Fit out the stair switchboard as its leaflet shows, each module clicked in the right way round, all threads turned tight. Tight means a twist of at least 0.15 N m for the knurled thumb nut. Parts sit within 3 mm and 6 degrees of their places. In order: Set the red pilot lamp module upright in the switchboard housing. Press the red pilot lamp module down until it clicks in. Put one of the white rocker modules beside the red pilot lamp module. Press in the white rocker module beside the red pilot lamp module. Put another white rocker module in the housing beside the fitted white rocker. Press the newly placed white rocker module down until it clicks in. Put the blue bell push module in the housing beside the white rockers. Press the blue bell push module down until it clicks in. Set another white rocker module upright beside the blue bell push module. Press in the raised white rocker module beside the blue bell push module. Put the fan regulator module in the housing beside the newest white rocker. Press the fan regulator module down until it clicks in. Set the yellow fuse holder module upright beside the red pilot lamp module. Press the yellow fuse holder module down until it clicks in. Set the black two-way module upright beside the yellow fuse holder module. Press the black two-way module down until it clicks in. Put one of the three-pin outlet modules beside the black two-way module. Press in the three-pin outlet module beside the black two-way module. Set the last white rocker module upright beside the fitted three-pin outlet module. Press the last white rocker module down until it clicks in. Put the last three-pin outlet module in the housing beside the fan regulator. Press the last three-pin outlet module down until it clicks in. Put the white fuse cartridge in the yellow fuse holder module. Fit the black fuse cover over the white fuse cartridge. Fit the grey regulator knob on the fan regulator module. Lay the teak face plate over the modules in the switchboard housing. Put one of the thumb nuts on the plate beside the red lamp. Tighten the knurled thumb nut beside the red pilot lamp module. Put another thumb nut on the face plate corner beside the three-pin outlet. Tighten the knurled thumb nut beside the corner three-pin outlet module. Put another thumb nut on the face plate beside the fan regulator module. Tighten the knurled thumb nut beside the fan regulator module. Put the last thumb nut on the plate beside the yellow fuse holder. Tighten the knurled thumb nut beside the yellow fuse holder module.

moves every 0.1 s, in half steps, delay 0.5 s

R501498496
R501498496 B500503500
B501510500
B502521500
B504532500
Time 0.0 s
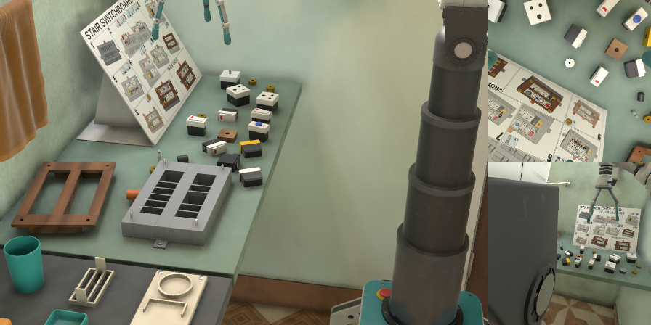C530 R472638648500600500478500402175t500404700i583548700m417548700e547599689

B505541500
B505549500
B506555500
B507560500
R502498501 B507564500
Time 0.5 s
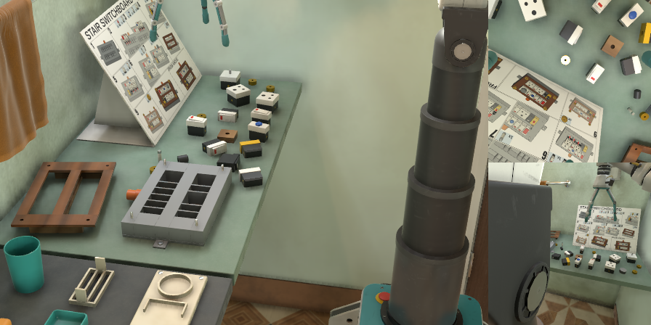C530 R471639644500600499478499402175t500404700i583548700m417548700e545599685

B507566500
B507566500
B507565501
B507562501
B507558500
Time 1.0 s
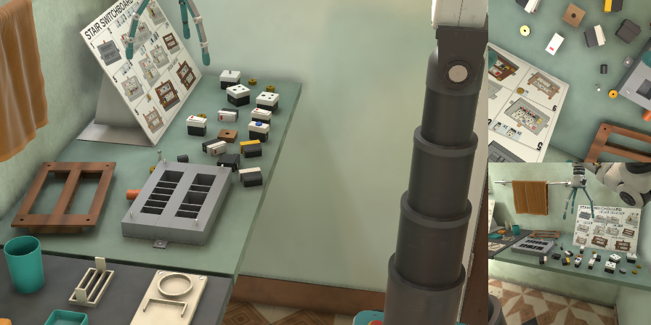C530 R461638614500600500478500402175t500404700i583548700m417548700e536599658

B506552500
B505544500
B504535500
B503526500
B502516500
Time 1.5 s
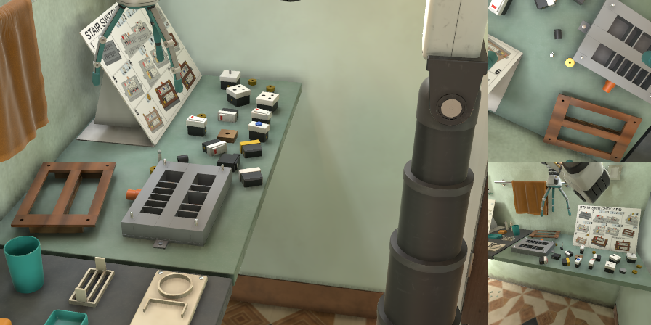C530 R449638581500600500478500402175t500404700i583548700m417548700e525599625

hold
hold
R506500507 B500500500
R511504504500498500500t500506500i495497500m505497500
R518508498500494500500t500512500i490494500m510494500e510494519
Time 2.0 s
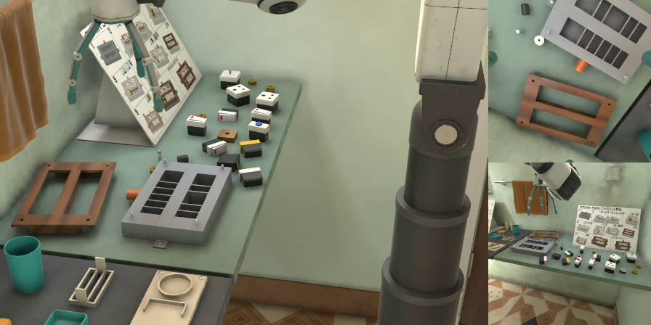C530 R443638561501600500478500402175t500404700i583548700m417548700e518599605

R529516498500492500500t500512500i490494500m510494500e520488538
R538520502502490501500t500511500i491495500m509495500e528482551
R547526507500488500500t500511500i490495500m510495500e534482556
R551530511500486500500t500511500i491495500m510495500e539480560
R557534513500486500500t500511500i491495500m509495500e543478561
